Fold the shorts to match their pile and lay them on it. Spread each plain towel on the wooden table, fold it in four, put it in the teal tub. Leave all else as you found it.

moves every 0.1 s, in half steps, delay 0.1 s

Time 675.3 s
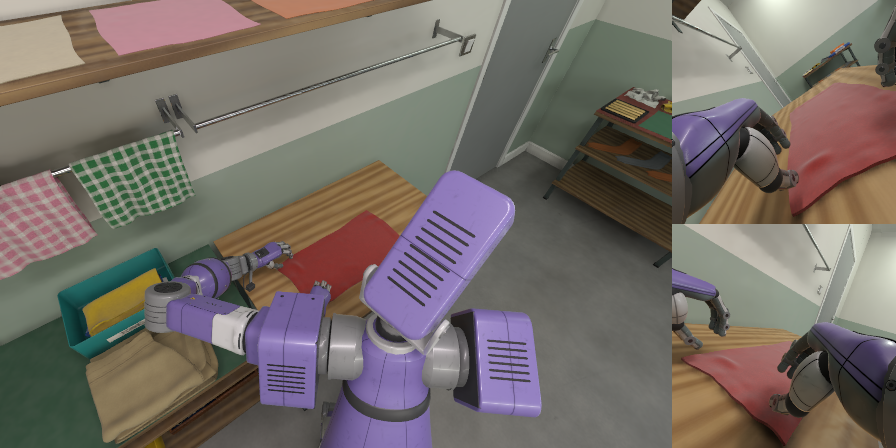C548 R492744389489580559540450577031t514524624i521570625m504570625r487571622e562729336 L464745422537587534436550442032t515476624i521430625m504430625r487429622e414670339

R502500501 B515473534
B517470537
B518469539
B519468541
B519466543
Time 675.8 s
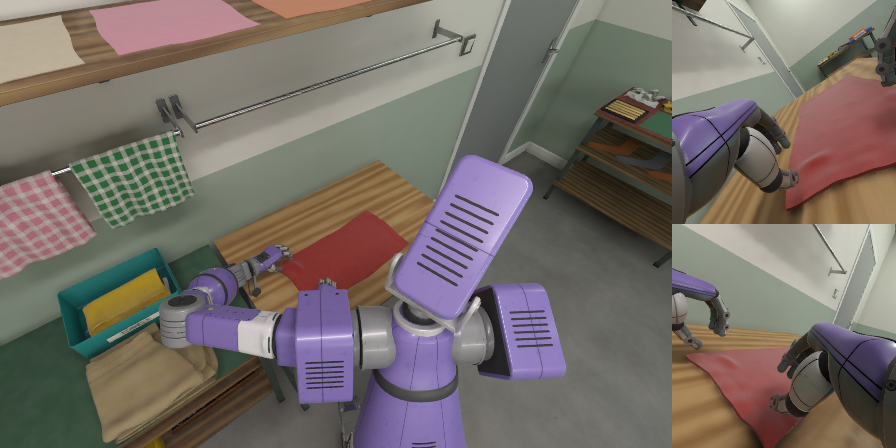C548 R496744391481580556529450581031t514524624i521570625m504570625r487571622e572729347 L464744420532587538445550433032t515476624i521430625m504430625r487429622e425670331

B520464545
B522463547
B522463547
B522462547
B522462547
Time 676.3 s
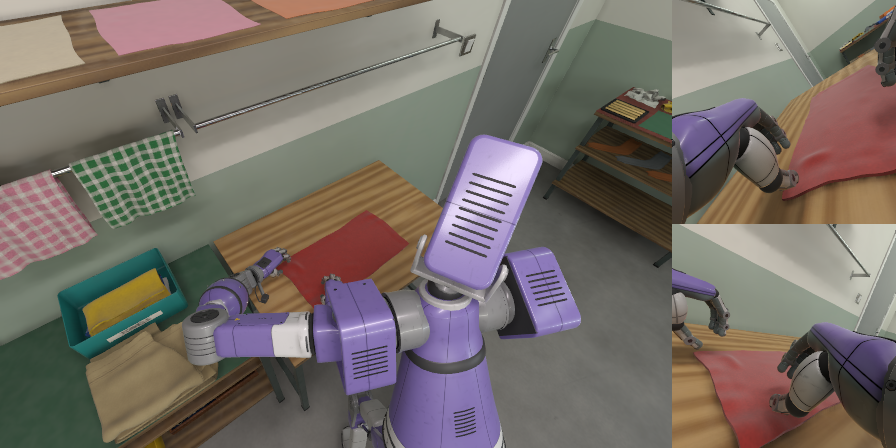C548 R500745394471580552515450585031t514524624i521570625m504570625r487571622e582729363 L463745417525587543457550425032t515476624i521430625m504430625r487429622e440670322

B521464546
B521464546
B521464545
B520465543
B519467541
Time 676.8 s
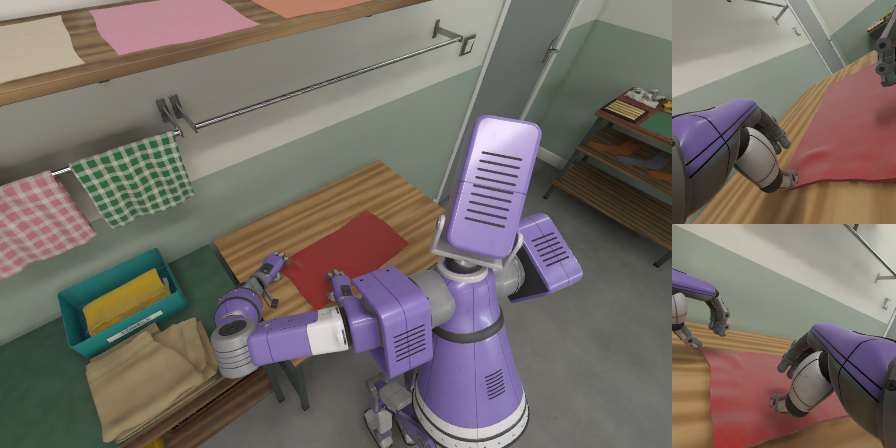C548 R504744397462580546500450587031t514524624i521570625m504570625r487571622e590729382 L464745413517587547471550418032t515476624i521430625m504430625r487429622e458670316

B517470538
B516472535
B515474533
B513477529
B511480526
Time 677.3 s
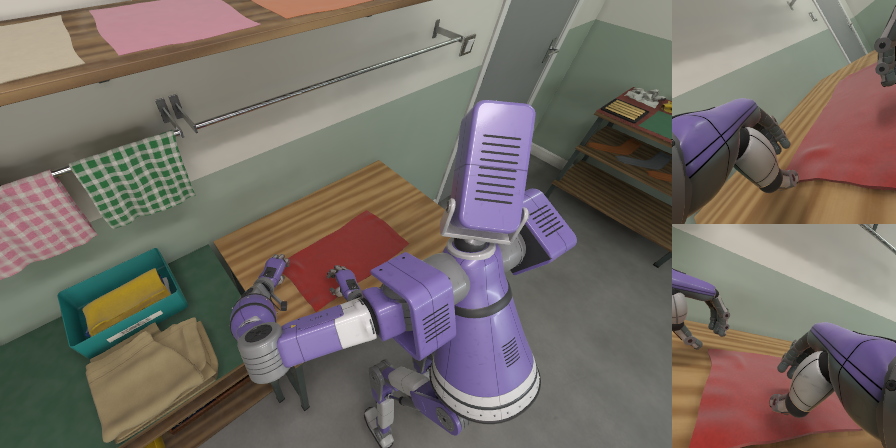C548 R507744400456580541488450586031t514524624i521570625m504570625r487571622e594729398 L464745411510587549483550415032t515476624i521430625m504430625r487429622e472670314

B509483521
B508486517
B506490513
B504493509
B501496504
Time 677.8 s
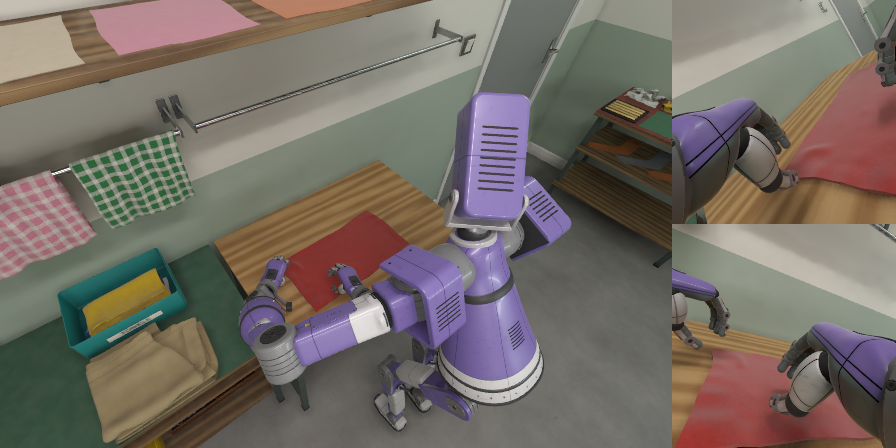C548 R508744402454580537482450585031t514524624i521570625m504570625r487571622e595729406 L465745410507587549488550414032t515476624i521430625m504430625r487429622e480670313

hold
hold
hold
hold
R498498499499496497500 L499500502500502500500
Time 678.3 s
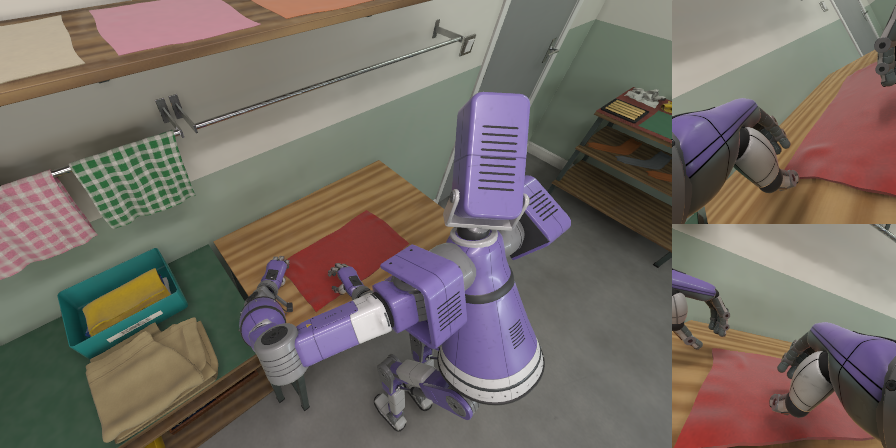C548 R508744402454580537481450585031t514524624i521570625m504570625r487571622e596729407 L465745409507587549489550414032t515476624i521430625m504430625r487429622e481670313

R497496498499490495500t501499500i500501500m500501500r500501500 L500498504497504501500t500501500m500499500r500499500
R495494497497482494500 L500496507495508501500
R495490497498478492500t500498500m500502500r500501500 L499496509495510501500t500502500i500499500m500499500
R493488496497474489500 L498496511495512501500
R491488495495472488500i500501500r500501500 L497496510494514503500i500498500m500499500r500499500
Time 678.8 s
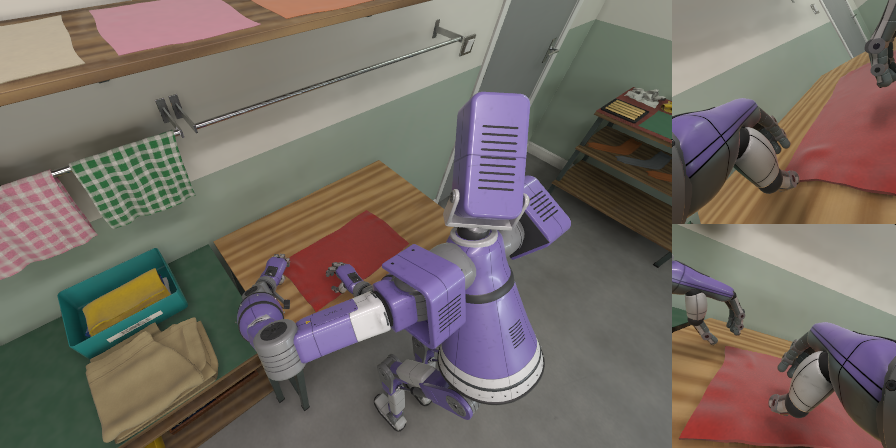C548 R507743401454584529466453582034t515522624i521571625m504572625r487572622e597729411 L465744411509588546483547413034t514478624i521429625m504429625r487428622e480670315

R491488495495472488500 L497494512494514503500i500499500
R490486494495470488500t500499500i500501500m500501500r500501500e497490537 L497494512494512503500t501501500i500499500m500499500r500499500
R490486494495470488500i500501500r500501500e488482549 L497494512494512503500m500499500
R490486494495470488500t500499500i500501500r500501500e482474554 L497494512493514500500t500502500i500499500m500499500r500499500
R491488495495472488500r500501500e482470554 L497494512492514502500t500501500m500499500
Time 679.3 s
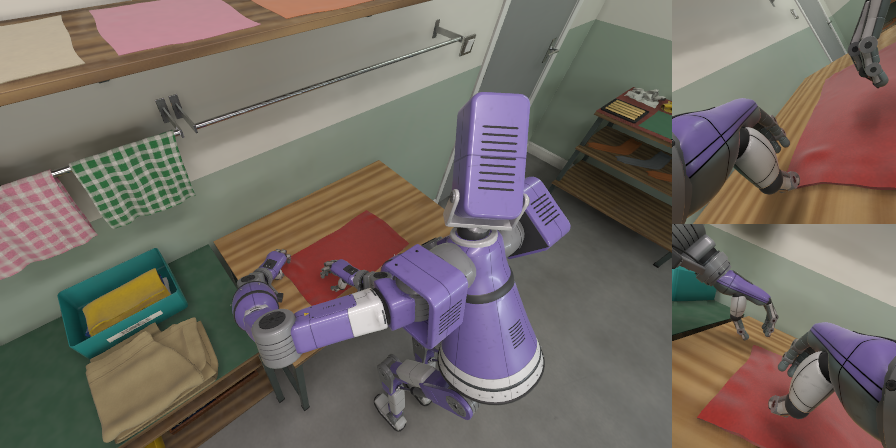C548 R504739399458590513440462570036t515521624i521573625m504573625r487573622e596727421 L464743414512591539470541414036t515479624i521427625m504427625r487427622e478669321

R490486494495472488500t500498500i500501500m500501500r500501500e480464555 L498496511494514503500t500501500i500499500m500499500r500499500
R490488494494470487500e480460555 L498496511494512503500t500501500i500499500r500499500
R489490496494470487500i500501500m500501500r500501500e483460550 L498496511494512503500i500499500m500499500r500499500
R489490496496470486500e485464542 L500496512494514503500t500501500i500499500r500499500
R490492497496472486500t500499500i500501500m500501500r500502500e487464539 L498496511492514502500t500501500i500499500m500499500r500499500
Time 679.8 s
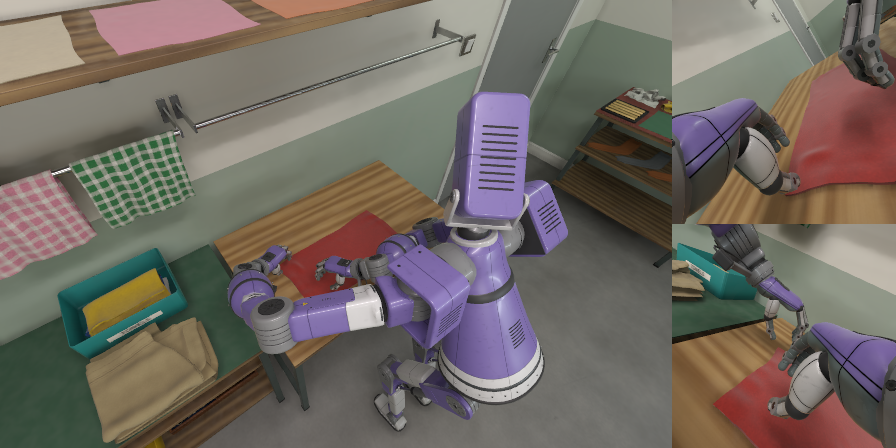C548 R502736397467594499419473552040t515519624i521574625m504574625r487574622e591717435 L464741417514594532459535416039t515480624i521426625m504426625r487426622e476667328

R490494497495472488500i500501500r500501500e489466535 L498496511492514502500t500501500m500499500r500499500
R489496496495470488500 L499498509494512503500
R490498494499470490500 L500500507494512503500
R488498493502470492500 L500500507494512503500
R490500494504470493500 L501500510495512504500
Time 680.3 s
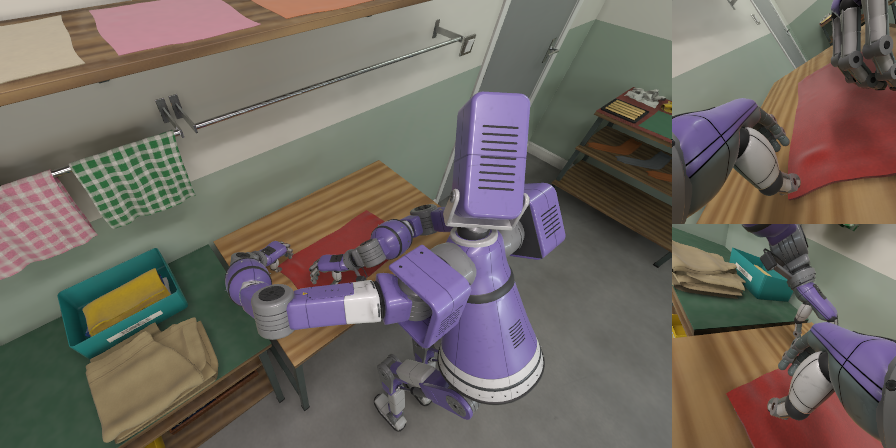C548 R499736395480597490405483528041t515519624i521575625m504575625r487576622e588709443 L464741419515596524447528420041t515481624i521425625m504425626r487425622e475666335

R490502494506470494500 L499500509494514506500
R489504496507470495500e486470517 L500500507494514506500
R490506494506470494500e482460519 L501500505495512504500
R490508494506468494500e482462515 L501500505495512504500
R490506494506468494500e483468509 L500500507494512506500
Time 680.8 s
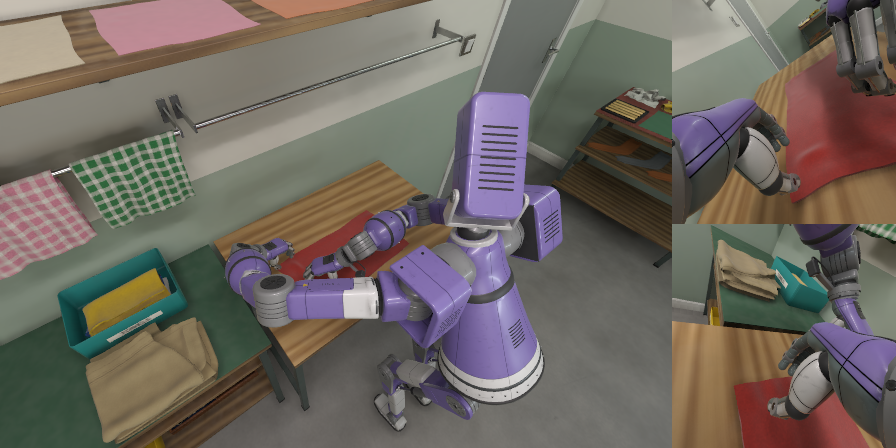C548 R497737393488599491401488498041t515519624i521575625m504575625r487576622e584701447 L464741420513598517437522426041t515481624i521425625m504425626r487425622e475666341

R490508494506470494500e482474503 L502502508494512506500
R490508494506470494500 L502500508494512506500
R490508494506470494500 L501502505493512505500
R490508494507470495500 L500500507494512503500
R490510494507470495500 L500500507495512504500
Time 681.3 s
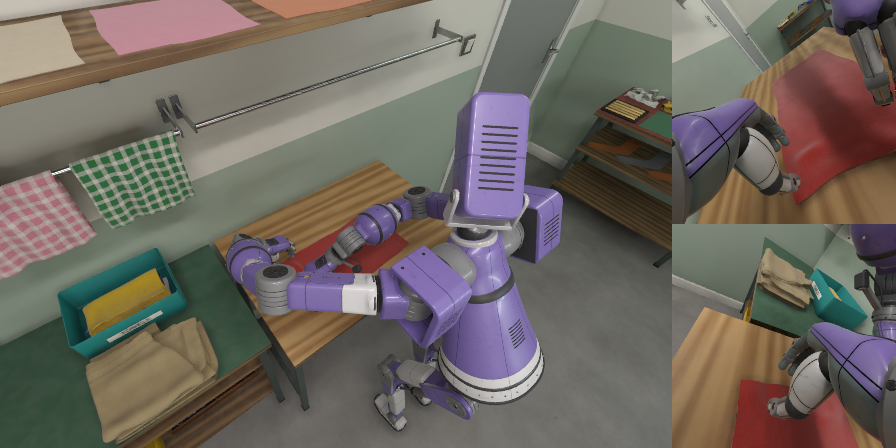C548 R494739392496600495405495469041t515519624i521575625m504575625r487576622e579693448 L464741422510599510428514432041t515481624i521425625m504425626r487425622e475665348

R490508494506470494500 L503500506494512506500
R491508495506472494500 L501502505494512506500
R491506495506476494500 L501500505495510504500
R493506496505480496500 L500500504498508503500
R495502497504486498500 L501500503499506502500
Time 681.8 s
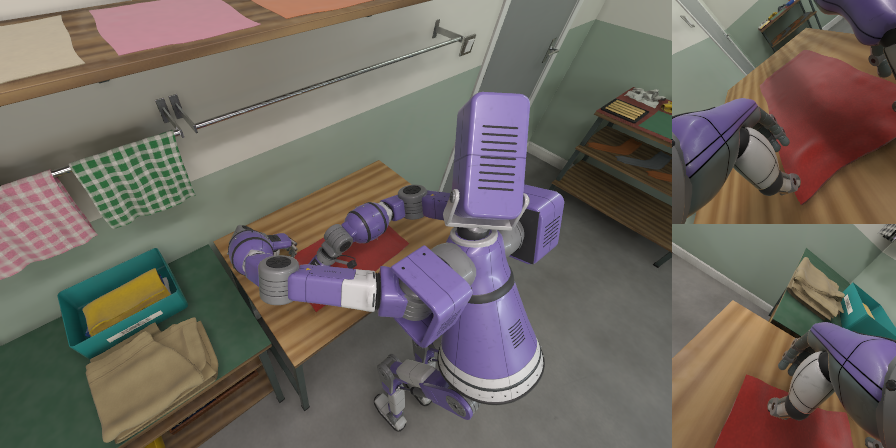C548 R492741390502600501416502445041t515519624i521575625m504575625r487576622e573688445 L465741424506600505420508440041t515481624i521425625m504425626r487425622e475664354

L502502501
R500500500
hold
hold
R501506498 L499506497
R499514497 L500512496
